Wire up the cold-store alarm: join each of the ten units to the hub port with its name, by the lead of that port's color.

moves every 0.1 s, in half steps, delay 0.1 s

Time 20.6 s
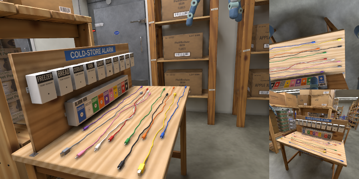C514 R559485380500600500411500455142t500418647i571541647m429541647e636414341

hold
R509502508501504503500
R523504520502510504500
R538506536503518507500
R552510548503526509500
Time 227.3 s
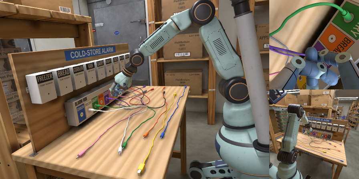C514 R465566484443580518424441525016t500529602i496503636m510489625e575473460

Rm480516518
Rm480514514
Rm482511508
hold
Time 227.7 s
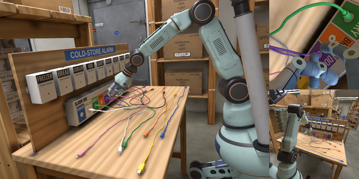C514 R465566484443580518424441525025t500529603i518511646m490505644e575473460

hold
hold
hold
hold
R516494514
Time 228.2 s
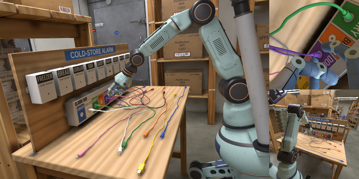C514 R465566484443580518424441525033t500529603i520512647m480511647e575473460

R530486528500502500500
R541486543500510500500
R546490551500518500500
R555494560500528500500
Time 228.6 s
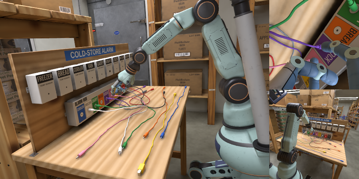C514 R470564489444580520425440528034t500529603i520512647m480511647e580472460

R559494567500534500500
R560496573500534500500
R562498576501534497500
R565498577501534497500
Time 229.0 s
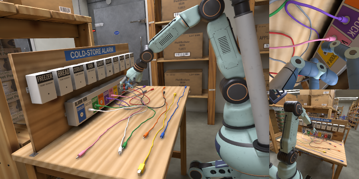C514 R483563504449580532433440544034t500529603i520512647m480511647e586469460

R565498577502532499500
R565500580502530499500
R563500578500530500500
R565500580500530500500
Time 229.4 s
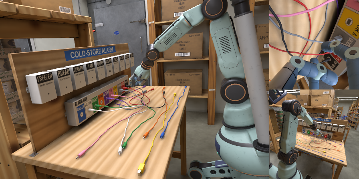C514 R497562521459580543445441559034t500529603i520512647m480511647e589468459

R563502578502530499500
R565504580501530497500
R565504580501530497500
R565504580500530500500
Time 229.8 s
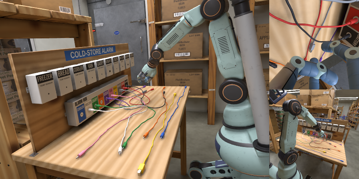C514 R512563539469581550459441570034t500529603i520512647m480511647e589469460

R562504579500530500500
R563504581502532499500
R562506579502532499500
R562508576501534497500
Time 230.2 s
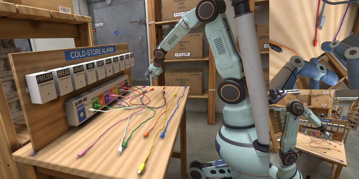C514 R526564556481581556476441577034t500529603i520512647m480511647e586470464

R560508576501536497500
R554510570502536499500
R549510563500536500500
R541510554500536500500
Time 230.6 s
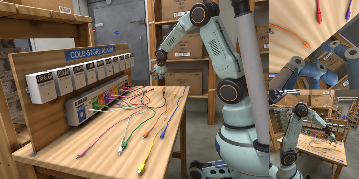C514 R540566573497581558497442581034t500529603i520512647m480511647e582473472

R532512544502536499500
R522512531502532499500
R513510520502526499500
R506508510502522499500
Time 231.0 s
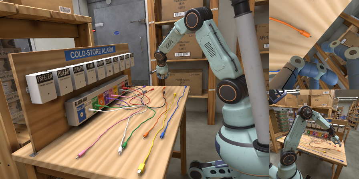C514 R548568582512581557518442579034t500529603i520512647m480511647e578477480

R502506503499514498500
R500502500500508500500
hold
hold
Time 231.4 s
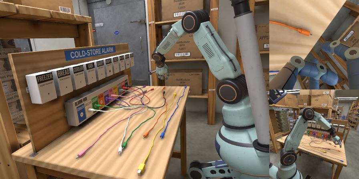C514 R549570584519581555527442577034t500529603i520512647m480511647e576479483

hold
R498518501500502500500
R498536501500506500500
R498548504500510500500
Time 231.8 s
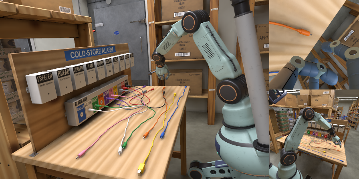C514 R549571584519581555528442576034t500529603i520512647m480511647e576479483

R497552502500510500500
R497552502500506500500
R498546501
R500534500
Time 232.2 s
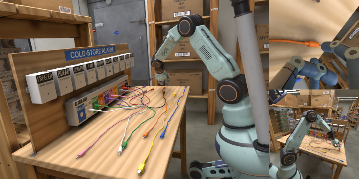C514 R548582584523581554532442574034t500529603i520512647m480511647e572483489

R500520500
R500510500
hold
hold
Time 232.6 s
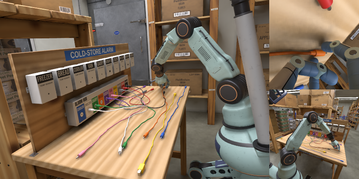C514 R548587584523581554532442574034t500529603i520512647m480511647e570485491

hold
Ri484491497m518490495
Ri478487489m523487488
Ri478487487m523486485
Ri478487484m522487483
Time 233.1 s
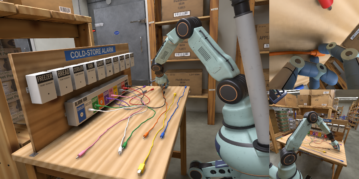C514 R548587584523581554532441574021t500529603i512507646m489506645e570485490

Ri477490483m523490483
Ri475493482m525494482
Ri475496483
hold
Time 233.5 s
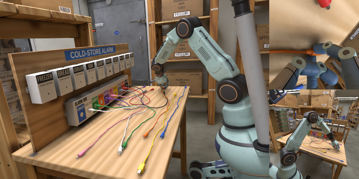C514 R548587585523581554532441574018t500529603i511501642m490500642e570485490

hold
R491488494499496498500
R484472486500490500500
R477456479500480500500
R472452470500472500500
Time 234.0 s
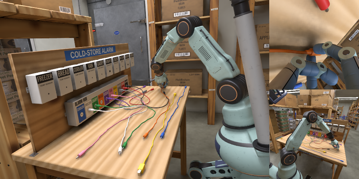C514 R546584583521581555530441575018t500529603i511500642m489499642e571484488

R464454461500466500500
R457456451500464500500
R454458442500464500500
R450462432498464501500
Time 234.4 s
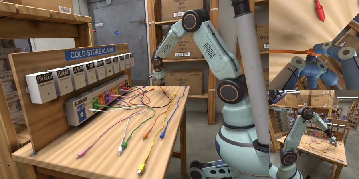C514 R538574575508581559511441580018t500529603i511500642m489499642e576477478

R447468427498464501500
R443472425500466500500
R441476421500466500500
R443482420498466501500
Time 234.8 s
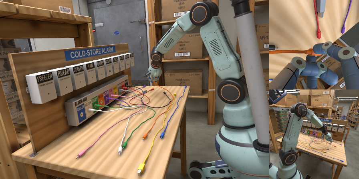C514 R526566559492580559489441580018t500529603i511500642m489499642e582472467

R443484420498466501500
R442488419498468501500
R442492419498468501500
R441492417498468501500
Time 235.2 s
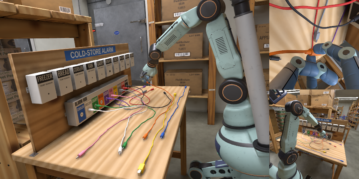C514 R513563541477581555469441574018t500529603i511500642m489499642e587469461

R442494419500468500500
R442496419500468500500
R442500419498466501500
R439500415498464501500
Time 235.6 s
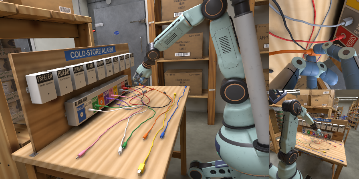C514 R500561523465580548452440565018t500529603i511500642m489499642e589468459

R439502418498464501500
R439504422498464501500
R441506426498464501500
R445508431500464500500
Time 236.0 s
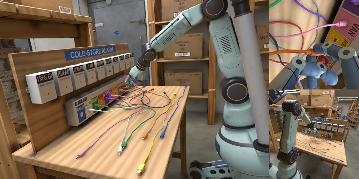C514 R486561505453580537437441550018t500529603i511500642m489499642e588469459

R447510439500464500500
R451508446498466501500
R452510450498474501500
R454510458498486501500
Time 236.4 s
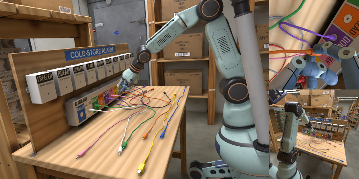C514 R474563491446581524426441532018t500529603i511500642m489499642e583470460

R460514471500494500500
R468512483500498500500
R481506493
R494502499
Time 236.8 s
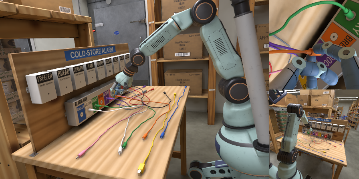C514 R465565484444581520424441527018t500529603i511500642m489499642e576473460

hold
hold
R492508495
R482516490
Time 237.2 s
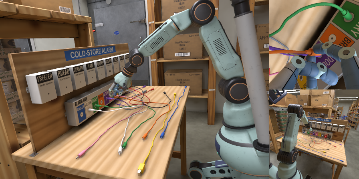C514 R465566484444581520424441527018t500529603i511500642m489499642e575473460

R473522484500498500500
R470522483
R471518488499498498500
R475512494
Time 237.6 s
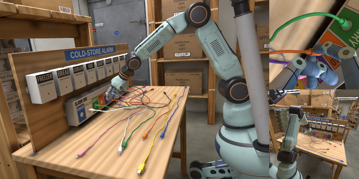C514 R459570481444581519424441526018t500529603i511500642m489499642e569476460

R483506499
R488502503
R489500505
R489500505
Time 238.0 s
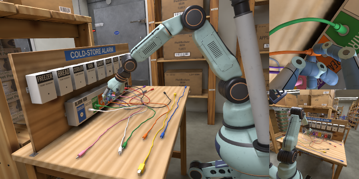C514 R455572480445581519423442526018t500529603i511500642m489499642e565478461

R489500505
R490500504
hold
R498500501
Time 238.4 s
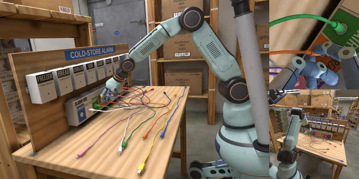C514 R453572481445581518423442526018t500529603i511500642m489498641e564479461

hold
hold
R497498502
R495498503
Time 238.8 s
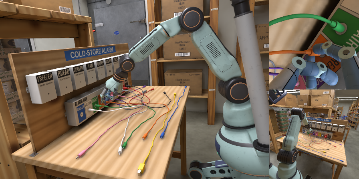C514 R453572481445581518423442526018t500529603i511500641m489498641e563479461

R495500503
R494502502
hold
hold
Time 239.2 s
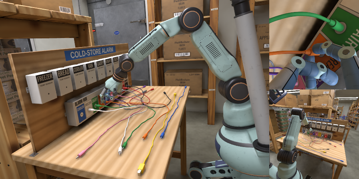C514 R452571481445581518423442526018t500529603i511499641m489497641e563480461

R498500501
R500500500
hold
hold
Ri510507499m490507499
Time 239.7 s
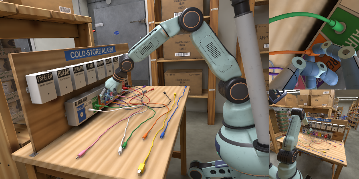C514 R452571481445581518423442526018t500529603i511499641m489497641e563480461

Ri511507498m489507498
Ri511506498m489507498
Ri514509502m486510502
Ri505506506m495507506
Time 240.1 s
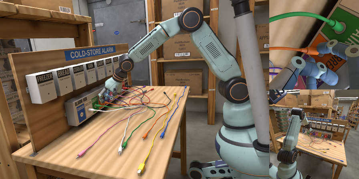C514 R452572481444581518423441526029t500529603i519504639m481503639e563480461

Ri499505506m501505506
Ri495502505m505503505
hold
Rm503501502
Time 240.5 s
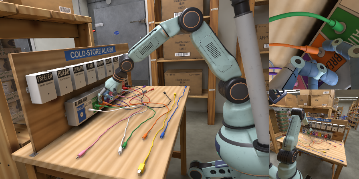C514 R452572481444581518423441526037t500529603i523511645m477510645e563480461

hold
hold
R512506497500502500500
R524514492
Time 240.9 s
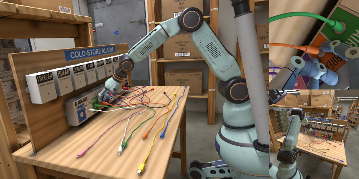C514 R452572481445581519423441526034t500529603i520511646m480511647e563480461

R528514487500502500500t500500499
R525512487500504500500
R516508492
hold
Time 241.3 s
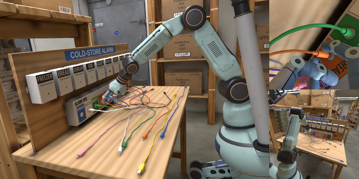C514 R458575479445581520424441528034t500529602i520511646m480511647e566478460

Rt500500501
hold
Rt500499500i497499501m503499501
Rt500500499i494497498m506497498
hold
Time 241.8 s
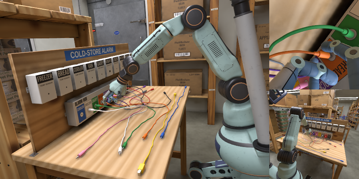C514 R458575479445581520424441528033t500528603i520511646m481511647e566478460

Rt500500501i494497497m506497497
Ri494497497m506497497
Ri494497497m505497497
Ri495497497m505497497
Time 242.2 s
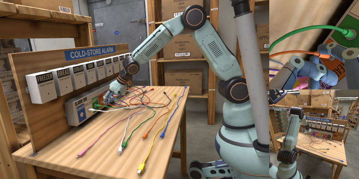C514 R458575479445581520424441528023t500528603i513507644m487508644e566478460

Rt500500499i495497497m505497497
Ri495497497m505497497
Ri495497497m505497497
Rt500499500i495497497m505497497
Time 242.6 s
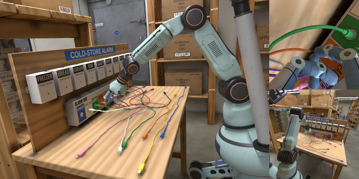C514 R458575479445581520424441528014t500528602i507504640m493504641e566478460

Ri495498496m505497496
Ri495498496m505498496
R498500501t500500498i492497495m508497495
R492492505i492497495m508497495
R482486509t500500498
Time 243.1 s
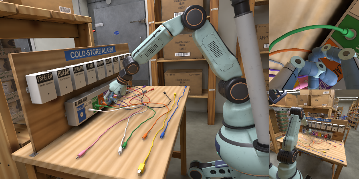C514 R458575479445581520424442528010t500527601i506501638m494501639e566478460

R472488513t500500499i492498495m508498495
R465494512
R465496512t500500501
R468496513t500501500i492499495
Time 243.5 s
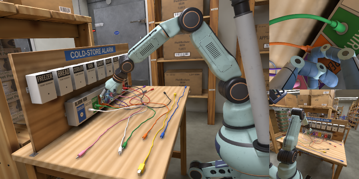C514 R451572482445581520424442528010t500527600i506500638m494500639e563480461

R479498508t500500498m508499495
R494502502t500499499m509499495
R511504495t500499499i490501495m510501495
R525504491t500499499
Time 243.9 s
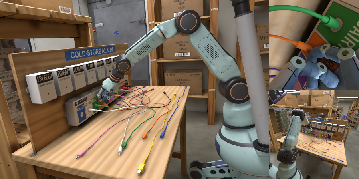C514 R449572483445581520424442528010t500527599i505499637m494499638e560482462

R531502490t500500499
R529502489
R517502494
R505500497t500501501
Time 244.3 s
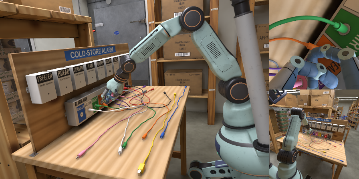C514 R455573481445581520424441528009t500527598i505500637m494500638e564479461

Rt500501502
hold
Rt500499498i494502500m506503500
Rt500499499i505507504m495507504
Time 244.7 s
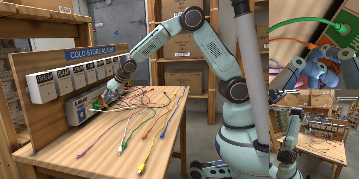C514 R455573481445581520424441528010t500528600i505500637m494500638e564479461

Rt500499499i506507504m494507504
Rt500500499i507505504m493505504
Ri508504504m492504504
Rt500501500i508504504m492504504
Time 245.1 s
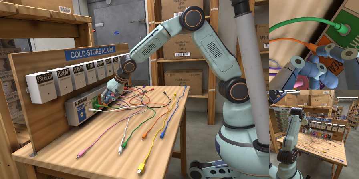C514 R455573481445581520424442528020t500527598i511507642m488507643e564479461

Rt500500501i507504503m493504502
Rt500500502m495503501
Rt500500502
Rt500501503
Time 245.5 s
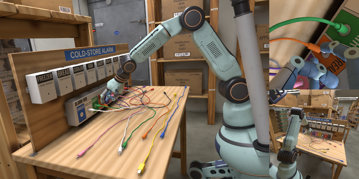C514 R455573481445581520424442528032t500527599i519511646m480511646e564479461

Ri501501501
Rt500501503
hold
Rt500500501
R499504503503500505500
R501508502506500513500
R502508499505498516500
R503506498503498512500
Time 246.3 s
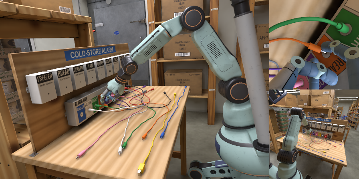C514 R455573481442578522427438527034t500528603i520512647m480511646e565479461

R502506499504498510500
R502506499504500510500
R502506499503500508500
R502504499503500508500
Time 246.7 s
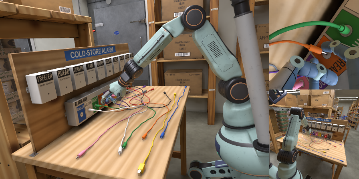C514 R455574481435572523432431524034t500528603i520512647m480511646e566478460

R500504500503500508500
R500504500502498506500
R500504500503500508500
R500506500503500508500
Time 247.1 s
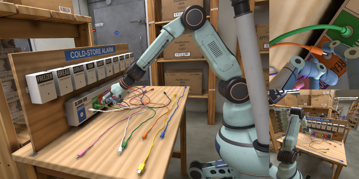C514 R455575481431568524436427523034t500528603i520512647m480511646e566478460

R502508499504500510500
R501506502505500511500
R500508500505498516500
R500510500507498519500
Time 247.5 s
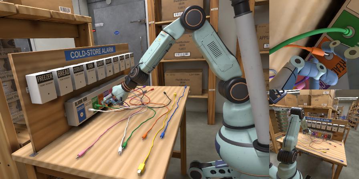C514 R455577481426562526441422520034t500528603i520512647m480511646e565478460

R502512499506498520500
R501510497506498520500
R501508497504498514500
hold
